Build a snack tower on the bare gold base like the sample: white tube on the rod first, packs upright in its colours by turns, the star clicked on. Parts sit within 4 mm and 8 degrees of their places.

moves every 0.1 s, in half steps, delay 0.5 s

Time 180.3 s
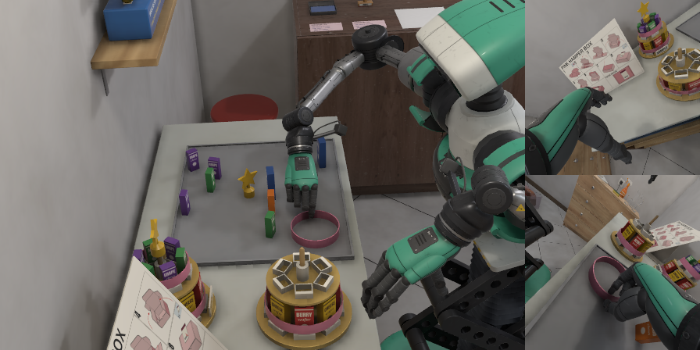C535 R513744564501598482500482402001t515535623i516558624m507544573r490540565l479540559e562685659 L543687434500600500599500514096t515512623i521394624m504394625r487393622l472396602e640677418

Ri500496500
Rt499506500i500495500
Ri500495500
Rt500504500i501495500
Rt501503499i501496499
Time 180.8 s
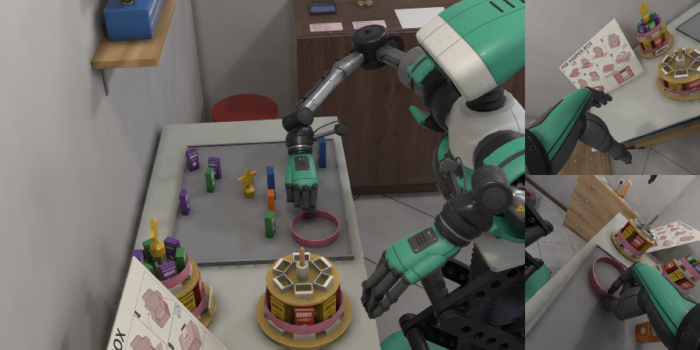C535 R513744564501598482499482402003t515534624i516560625m506544574r490540566l479539560e562685659 L543687434500600500599500514096t515512623i521394624m504394625r487393622l472396602e640677418

Rt501508496i501491496m501500498r500501498l500500498
Rt501514495i502486494m501500497r500500497
Rt501514494m500500497l501500497
Rm500500497r500500497
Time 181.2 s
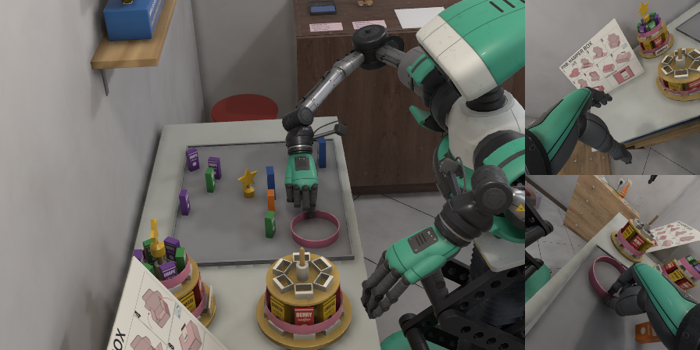C535 R513744564501598482499482402000t515540625i516555626m506544574r490540566l479539560e562685659 L543687434500600500599500514096t515512623i521394624m504394625r487393622l472396602e640677418

R500496500t502513495m500500497r500500497l501501498
R500474500m500500497r500500497l500500498
R499448497m500500497r500500497l500500498
R497418489
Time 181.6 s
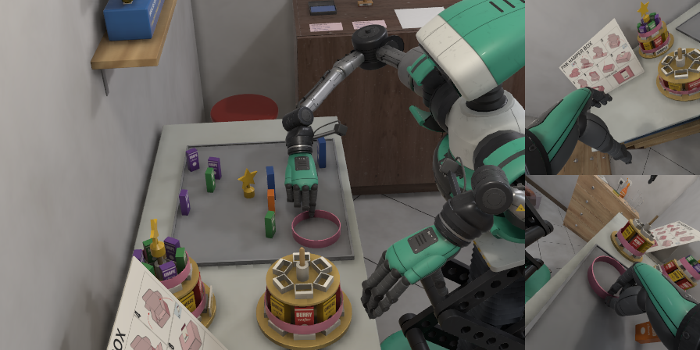C535 R513744564501598482499482402000t515541624i516553625m506544573r490540564l478540558e562685659 L543687434500600500599500514096t515512623i521394624m504394625r487393622l472396602e640677418

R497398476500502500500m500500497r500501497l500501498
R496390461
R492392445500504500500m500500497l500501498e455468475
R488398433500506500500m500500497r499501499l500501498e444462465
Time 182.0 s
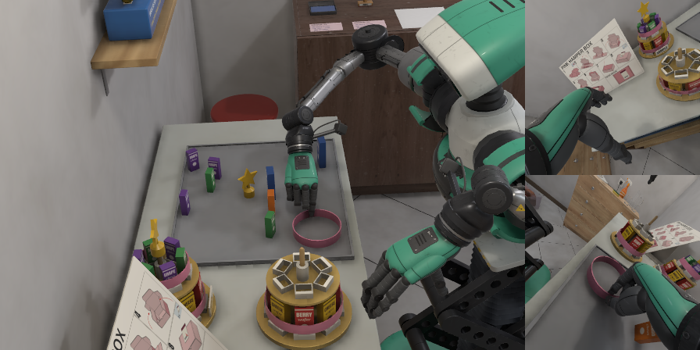C535 R513742564501598482499482402000t515542624i516553625m506544569r490540561l479540555e562685659 L543687434500600500599500514096t515512623i521394624m504394625r487393622l472396602e640677418

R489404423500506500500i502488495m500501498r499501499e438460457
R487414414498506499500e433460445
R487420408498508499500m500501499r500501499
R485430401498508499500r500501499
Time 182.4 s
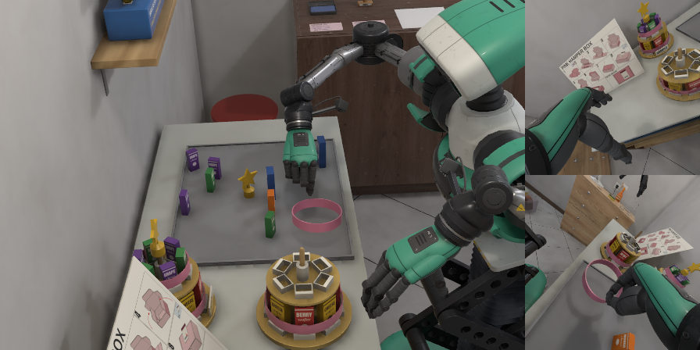C535 R512723559501598482499482402000t515544623i517551625m506544566r491541558l479541553e560681658 L543687434500600500599500514096t515512623i521394624m504394625r487393622l472396602e640677418

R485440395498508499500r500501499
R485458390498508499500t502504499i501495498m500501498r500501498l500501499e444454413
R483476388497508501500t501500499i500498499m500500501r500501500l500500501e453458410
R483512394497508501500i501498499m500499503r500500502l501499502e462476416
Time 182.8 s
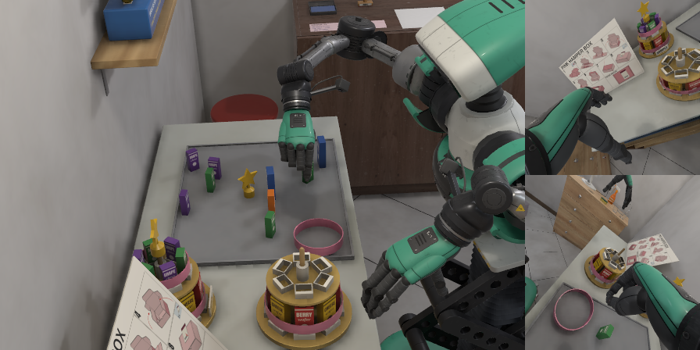C535 R510703544501598482495482402000t514543623i517552625m506545563r490542557l478542551e547673649 L543687434500600500599500514096t515512623i521394624m504394625r487393622l472396602e640677418

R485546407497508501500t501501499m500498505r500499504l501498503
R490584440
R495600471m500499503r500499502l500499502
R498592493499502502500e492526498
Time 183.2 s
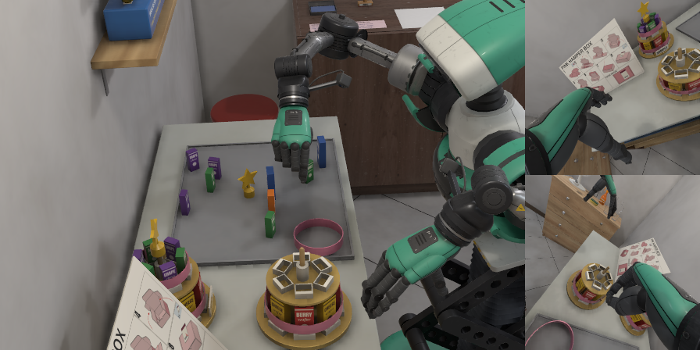C535 R508690522501598482489482402000t514543623i516553625m506546562r490543556l478542551e534664632 L543687434500600500599500514096t515512623i521394624m504394625r487393622l472396602e640677418

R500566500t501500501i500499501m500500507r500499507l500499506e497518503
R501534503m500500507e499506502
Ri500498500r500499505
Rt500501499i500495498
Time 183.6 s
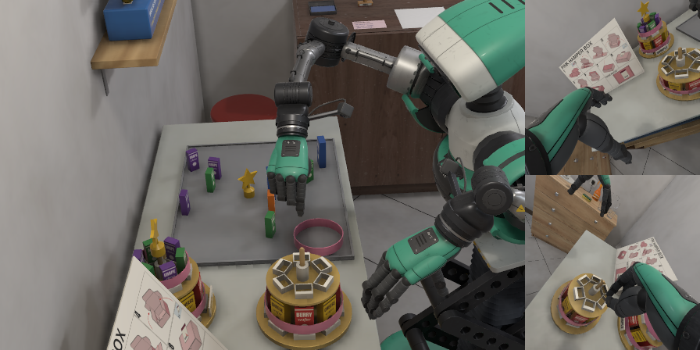C535 R505698502500598481484481403000t514541623i517553625m506544566r490542559l479540553e527662617 L543687434500600500599500514096t515512623i521394624m504394625r487393622l472396602e640677418

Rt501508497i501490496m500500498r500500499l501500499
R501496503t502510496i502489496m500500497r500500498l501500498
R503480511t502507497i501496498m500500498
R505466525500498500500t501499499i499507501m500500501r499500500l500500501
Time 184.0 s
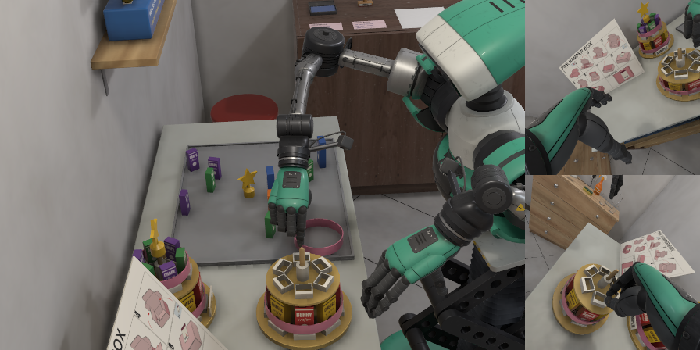C535 R504712501499598481484481403000t514540624i517554626m506543573r490541565l478539558e525667616 L543687434500600500599500514096t515512623i521394624m504394625r487393622l472396602e640677418

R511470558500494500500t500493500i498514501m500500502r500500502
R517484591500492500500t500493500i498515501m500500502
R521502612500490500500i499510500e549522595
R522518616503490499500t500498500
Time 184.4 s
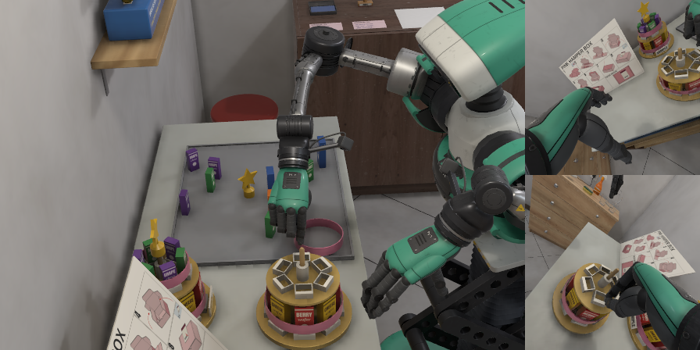C535 R504712502499598481484481403000t514539624i517548625m506544573r490540565l479539559e526666617 L543687434500600500599500514096t515512623i521394624m504394625r487393622l472396602e640677418

R522532614503490499500
R521544612503490499500i499500500
R519556605503490499500
R519568598503490499500
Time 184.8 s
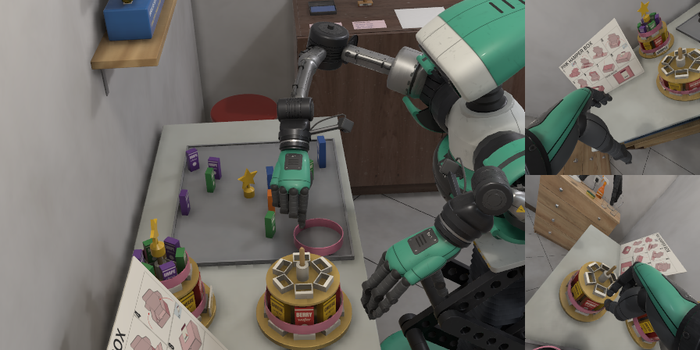C535 R506707513499598481487481403002t514533624i516558626m506543574r490540566l479539559e530668627 L543687434500600500599500514096t515512623i521394624m504394625r487393622l472396602e640677418

R516582583503492499500
R512588562500494500500e548522532
R507578536500496500500t501501501
R503558516
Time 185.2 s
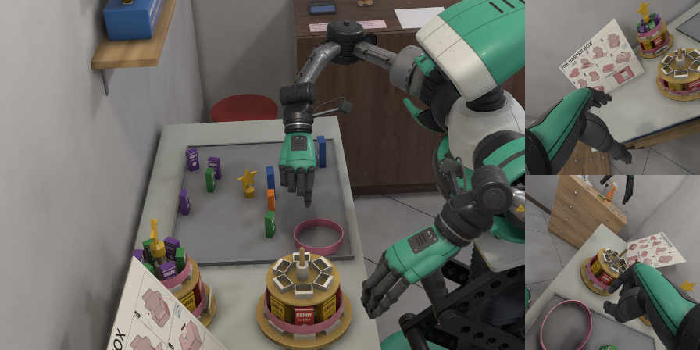C535 R511713537500598481493481402007t514531624i516562626m506544574r490540566l479539560e543675646 L543687434500600500599500514096t515512623i521394624m504394625r487393622l472396602e640677418

R501532504
hold
hold
hold
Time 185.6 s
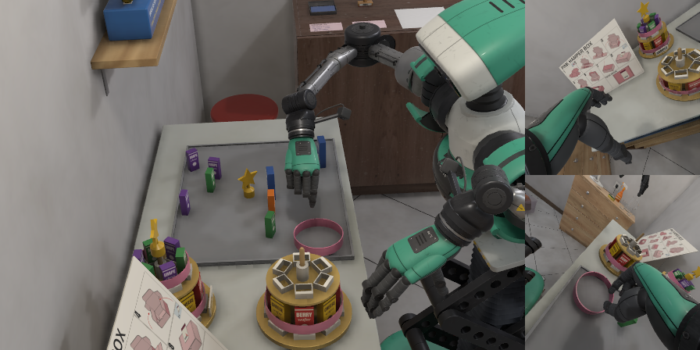C535 R513729554501598482499482402006t514531624i515562626m506544574r490540566l479539560e556682656 L543687434500600500599500514096t515512623i521394624m504394625r487393622l472396602e640677418

hold
R501504498
R501510498
R501518498
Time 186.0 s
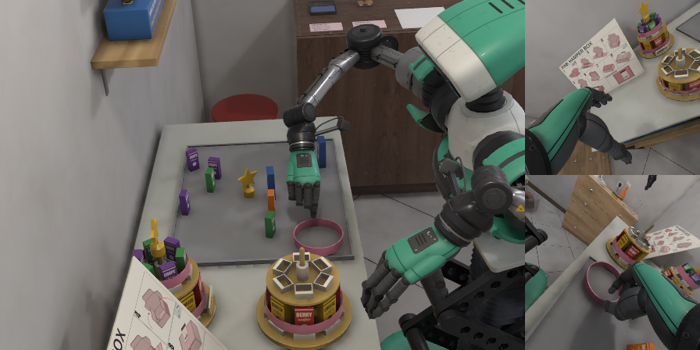C535 R514737556501598482500482402006t515532625i515562626m506544574r490540566l479539560e557683657 L543687434500600500599500514096t515512623i521394624m504394625r487393622l472396602e640677418

R500522500
R500522500
R500520500
R502518501
R502514501
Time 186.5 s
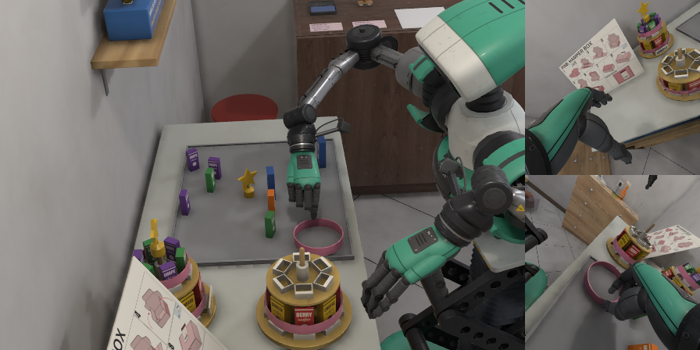C535 R514738556501598482500482402005t515532625i515562626m506544574r490540566l479539560e557684657 L543687434500600500599500514096t515512623i521394624m504394625r487393622l472396602e640677418

hold
hold
hold
Rt500506500i501495500
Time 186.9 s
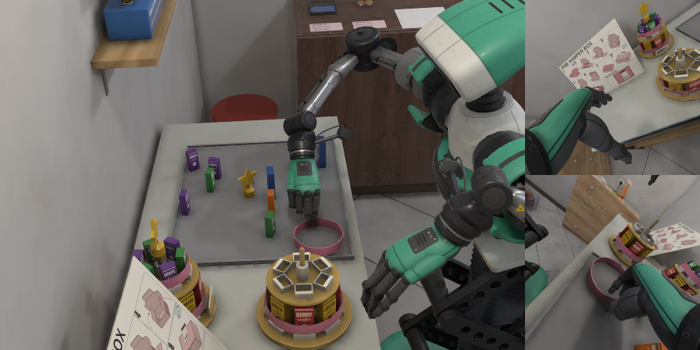C535 R514743556501598482500482402005t515532625i515562626m506544574r490540566l479539560e556685656 L543687434500600500599500514096t515512623i521394624m504394625r487393622l472396602e640677418

hold
Rt500506500i501494500
Rt500506500i501494500
Rt500506500i501494500
Rt500505498i501494498
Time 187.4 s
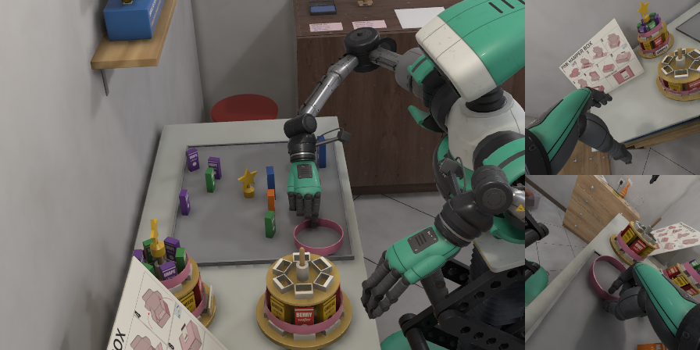C535 R514744556501598482500482402005t515532625i515562626m506544574r490540566l479539560e556685656 L543687434500600500599500514096t515512623i521394624m504394625r487393622l472396602e640677418

Rt501510496i502489496m500500498r500500498l500500498
Rt501515494i502485494m500500497r500500497
Rt502518493i502488495m500500497l501500497
Rm500500497r500500497
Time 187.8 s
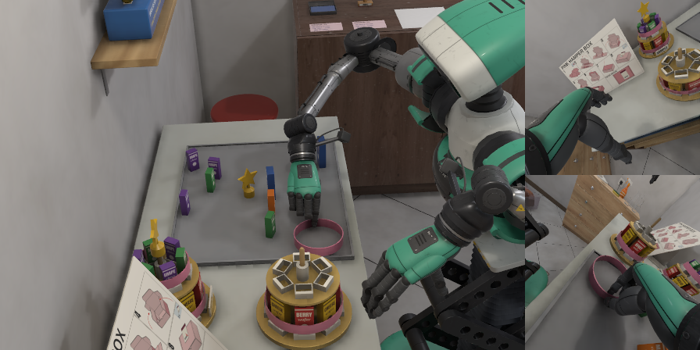C535 R514744556501598482500482402000t515540625i516555626m506544574r490540566l479539560e556685656 L543687434500600500599500514096t515512623i521394624m504394625r487393622l472396602e640677418

Rt502517494m500500497r500500497l501501497
R500484500i501486494m500500497r500500497
R500458500
R498426493m500500497r500500497l500500498
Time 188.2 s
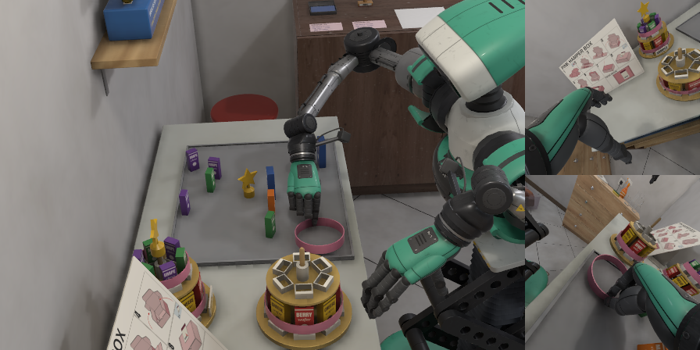C535 R514744556501598482500482402000t515539625i517550625m506544572r490540564l479539558e556685656 L543687434500600500599500514096t515512623i521394624m504394625r487393622l472396602e640677418

R496398480502502501500e489470494
R493382464e472462483
R491380449503504499500t503515494m500500497r499501498l500501498e457458470
R487386435503504499500e444456457
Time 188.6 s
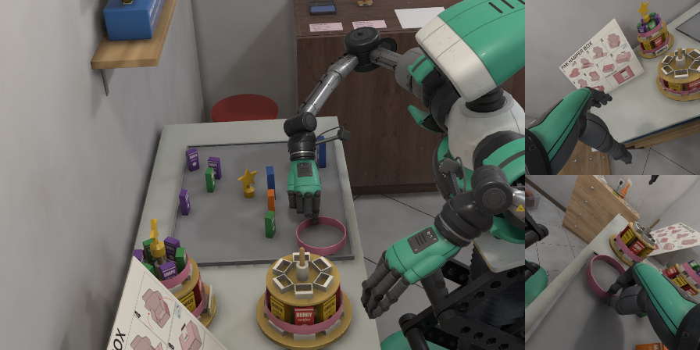C535 R514742556501598482499482402000t515542624i517553626m506544568r490540561l479540555e556685656 L543687434500600500599500514096t515512623i521394624m504394625r487393622l472396602e640677418

R484394424504506499500
R484404413504506499500m500501499r500501499l500501499
R482410404504506501500
R481424395504506501500e439442407
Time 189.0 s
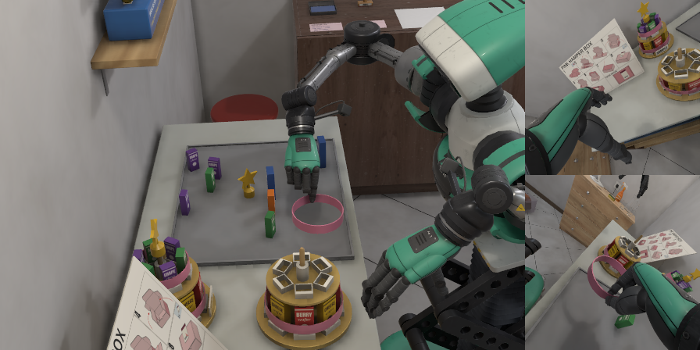C535 R513721551501599483499483401000t514542624i516553626m507544566r491540558l479540553e554680655 L543687434500600500599500514096t515512623i521394624m504394625r487393622l472396602e640677418

R480438386504508501500r500502499e449438396
R478468384504508501500e456452394
R478510390504508501500e461478397
R481552414502506501500e472498424
